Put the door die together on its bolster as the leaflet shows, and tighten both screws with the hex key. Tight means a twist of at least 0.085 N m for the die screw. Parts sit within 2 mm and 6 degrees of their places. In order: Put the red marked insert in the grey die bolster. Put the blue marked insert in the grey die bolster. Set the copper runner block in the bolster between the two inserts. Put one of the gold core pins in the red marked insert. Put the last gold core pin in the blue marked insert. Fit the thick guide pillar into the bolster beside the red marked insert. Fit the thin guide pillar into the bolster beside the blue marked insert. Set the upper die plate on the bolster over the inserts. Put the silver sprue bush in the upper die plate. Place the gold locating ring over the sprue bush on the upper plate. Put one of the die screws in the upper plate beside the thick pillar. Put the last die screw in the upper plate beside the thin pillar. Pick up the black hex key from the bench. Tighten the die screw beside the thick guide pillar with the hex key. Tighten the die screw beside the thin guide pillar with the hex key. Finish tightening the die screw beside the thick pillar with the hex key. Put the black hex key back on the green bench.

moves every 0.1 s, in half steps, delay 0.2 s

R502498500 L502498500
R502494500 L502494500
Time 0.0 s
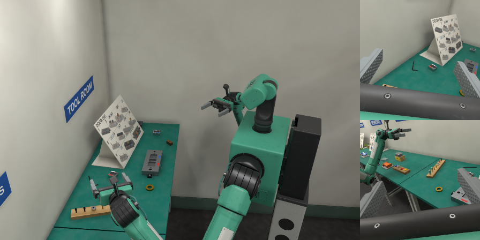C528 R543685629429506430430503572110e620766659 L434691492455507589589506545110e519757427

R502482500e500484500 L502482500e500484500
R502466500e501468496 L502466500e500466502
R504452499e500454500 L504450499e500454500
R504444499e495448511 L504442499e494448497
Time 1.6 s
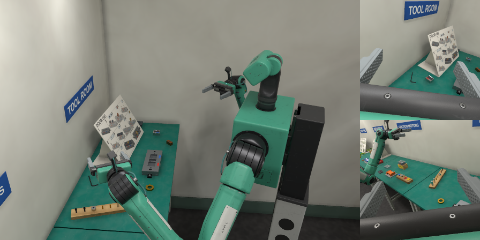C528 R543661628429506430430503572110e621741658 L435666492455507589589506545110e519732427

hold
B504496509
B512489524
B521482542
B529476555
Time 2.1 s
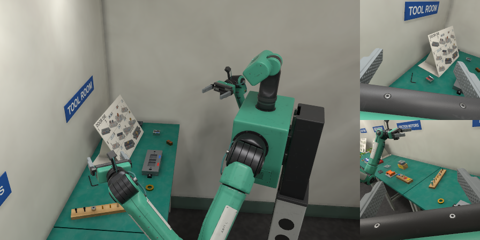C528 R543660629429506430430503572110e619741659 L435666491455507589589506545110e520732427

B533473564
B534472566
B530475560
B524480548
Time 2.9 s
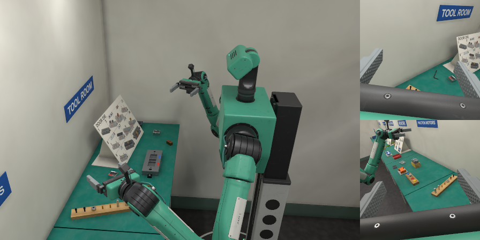C528 R502661631452506412412503548110e568741682 L438666469431507572572506569110e539732431

hold
hold
hold
hold
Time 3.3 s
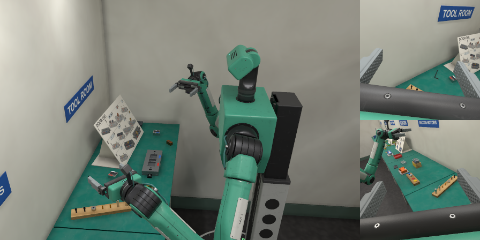C528 R502660631453506412412503548110e567741683 L439666468431507572572506569110e539732431

hold
L503500504500500500460
L497514525497500494460
L493530549494498487460
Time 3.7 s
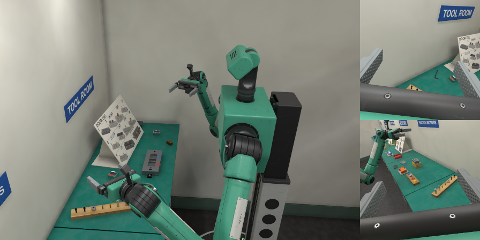C528 R502660631452506412412503548110e567741683 L439666468431507572572506569110e539732431

L488544572489498481474
L485552585487496478500
L484558591487496476500e475486495
L484560591489496475500
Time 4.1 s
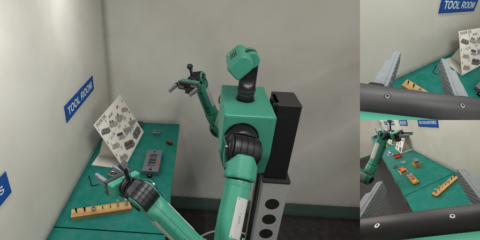C528 R502660631452506412412503548110e567741683 L437672477431515571572502570059e539731430

L484558591489496475500
L484558591487494476500
L484558591487494476500e437498529
L486558591487494476500e433506543
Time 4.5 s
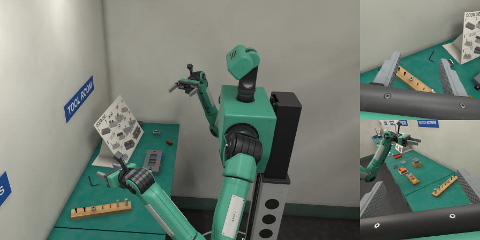C528 R502660631452506412412503548110e567741683 L433684496433533567570496572059e533728430

L486558591487494476500e433510554
L486556591487492478500
L486558591487492478500
L486556589487492478500
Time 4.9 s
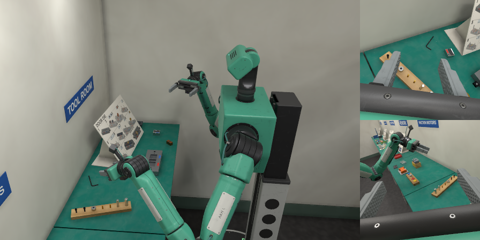C528 R502660631452506412412503548110e567741683 L429697515438551559565491576059e520729437

L486556589485492478500
L486556589485492478500
L486558589485490478500
L486558589487490478500e450506594
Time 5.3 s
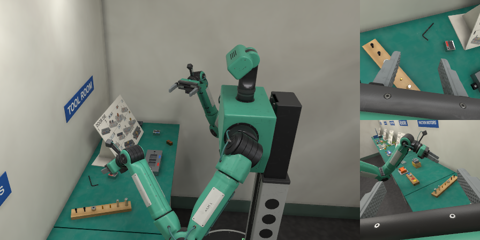C528 R502660631452506412412503548110e567741683 L426710533444566550559489580059e506730452

L488556588485490480500
L488556588485490480500
L488554588485490480500e452478581
L488556588485488480500e449464573
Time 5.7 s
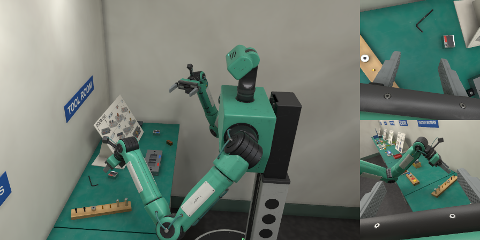C528 R502661631452506412412503548110e567741683 L422722552452579538551489585059e496731471

L487554586483488480500e445452568
L487554586483488480500e452454577
L487556584485490482500e456452581
L487560582485490482500e468458591
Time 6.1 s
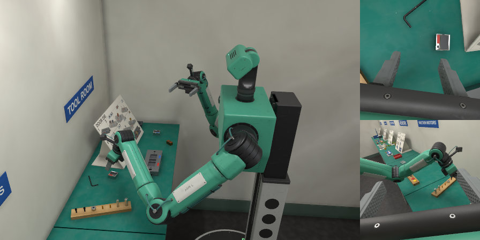C528 R502660631452506412412503548110e567741683 L419734571462589525542493590059e486724487

L488564572486490486500
L492568562488492487500e493478584
L497564537493494493500e495482549
L500552514e498492518
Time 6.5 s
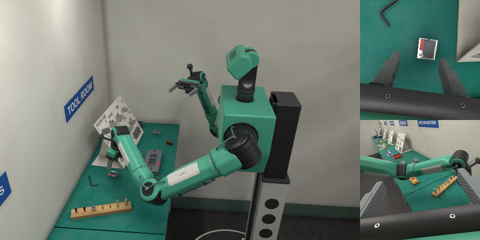C528 R502661631452506412412503548110e567741683 L416747588473596512534498594059e479716505

L502532500
L504510497502500500500
hold
L502498500
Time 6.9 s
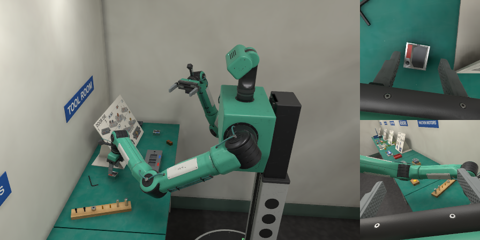C528 R502660631452506412412503548110e567741683 L415759593476597507531501595059e479714511

L502502498
L499514494
L499528490502498500500
L501532492
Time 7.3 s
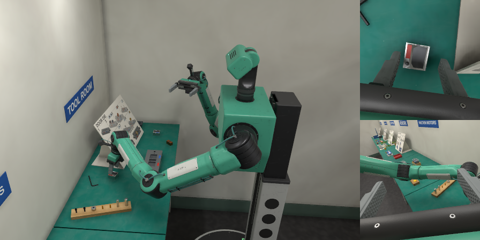C528 R502660631452506412412503548110e567741683 L415759594476597508531500595059e479715511

L501526496
L502512498
hold
hold
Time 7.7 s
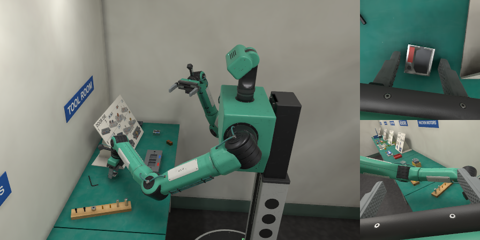C528 R502660631452506412412503548110e567741683 L415765592476597508531499595059e480717511

L502498498500500500460
L502498498500500500460
L502498498500500500460
L502498500500500500461
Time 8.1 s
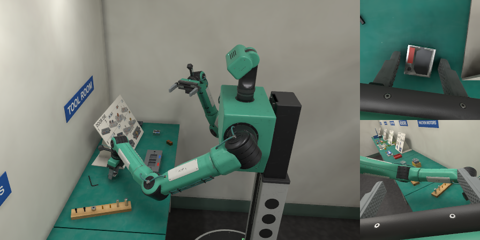C528 R502660631452506412412503548110e567741683 L415766592476597508531500595048e480717511

hold
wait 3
L502490498
L504480499500502500500
L512460502500510500500
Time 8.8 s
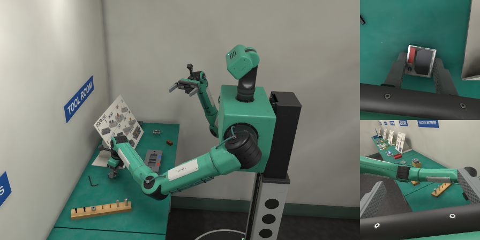C528 R502660631452506412412503548110e567741683 L415766592476597508531500595040e480717511

L527446508498520498500
L553442521497540496500
L577452532497556494500
L592464536497566496500e500502498
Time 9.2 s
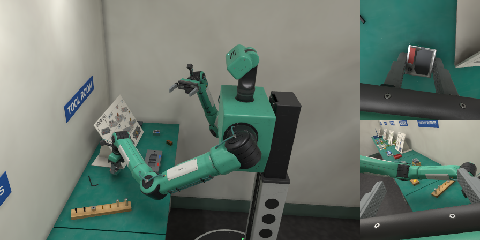C528 R502660631452506412412503548110e567741683 L418758594478597509540500592040e479715510

L592472536497568496500
L594478536499570496500
L592480538502570498500
L592482538504568499500
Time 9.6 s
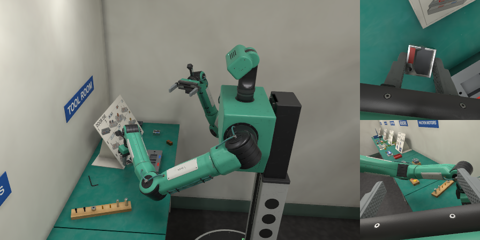C528 R502660631452506412412503548110e567741683 L436751602487598515577501563040e478715509

L594482538504568499500
L590494536506566501500e506508513
L583508533506562501500
L557528521506542501500
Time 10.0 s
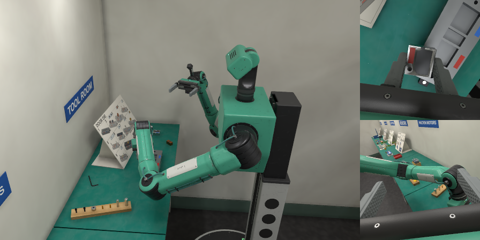C528 R502660631452506412412503548110e567741683 L453749609495598521597500526040e478714509

L527538508504520501500
L508530501
hold
L502496498500500500500
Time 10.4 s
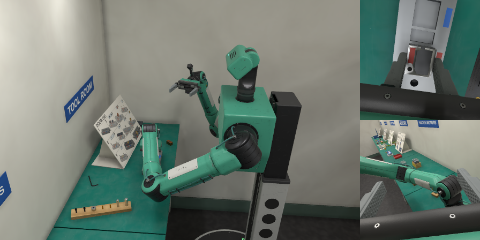C528 R502660631452506412412503548110e566741683 L465755614501597525600501494040e480717510

L502496498
L502498498
L501504496
L501508494
L501510494
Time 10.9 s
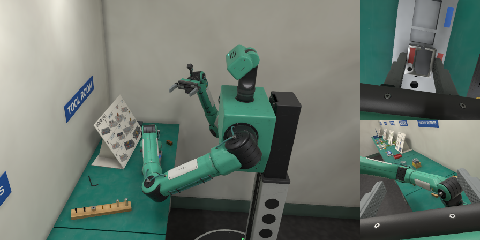C528 R502660631452506412412503548110e566741683 L465756614501597525600500494040e480718510

L501508496
L502506498
L502506498
hold
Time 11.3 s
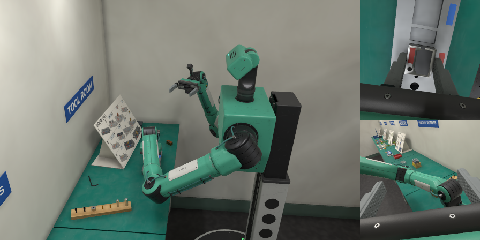C528 R502660631452506412412503548110e566741683 L465758613501597525600500494040e481719509

hold
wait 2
L502496498500500498500
L502498498
L502504498500500500500
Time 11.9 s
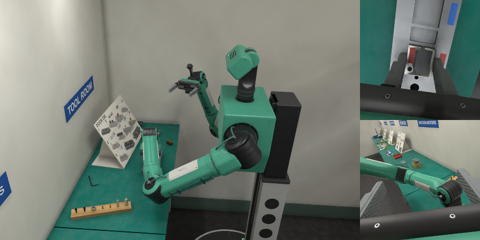C528 R502660631452506412412503548110e566741683 L465760613501597525600501494040e481719509

L502506498
L502504498
hold
hold
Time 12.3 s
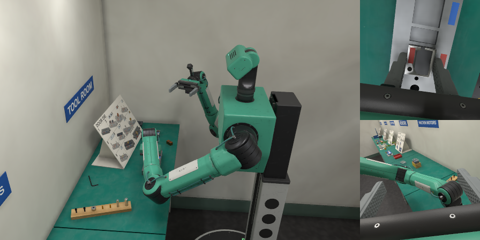C528 R502660631452506412412503548110e566741683 L465761613501597525600500494040e482719509

R492520515510500499460 L502500498500500500510
R482544535522500497460 L502498498500500500509
R475568552533498493461 L502488500
R470578561539498493500 L501472496500498500500
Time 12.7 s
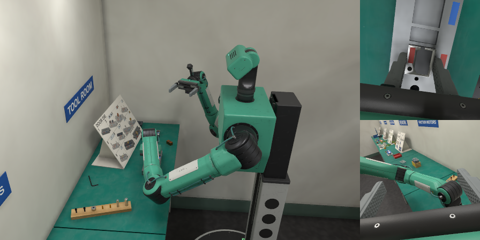C528 R501662632452508412412502548102e567740683 L465761613501597525600500494043e482719509

R467584567543496492500 L502454482500494500500
R467584569543496492500 L499444460498488502500
R469584567543496492500 L497446432496478503500e493496450
R469584569543494492500 L493456406494470503500e499502430
